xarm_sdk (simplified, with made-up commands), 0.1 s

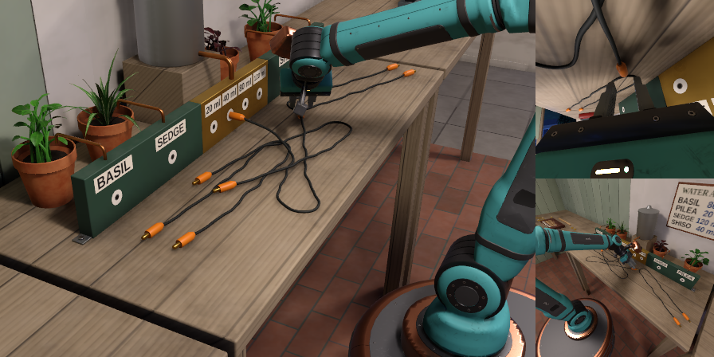R 526 -142 43, 33 -57 -75, 87 50 0, 30. Camera -23 1138 627, 39 -78 -49, -89 -45 1
arm.set_servo_cartesian([526.1, -141.7, 42.6, -179.8, 41.2, 119.9])
arm.set_gripper_position(234)

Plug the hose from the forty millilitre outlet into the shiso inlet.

arm.set_servo_cartesian([525.8, -140.2, 20.9, -179.9, 41.3, 119.7])
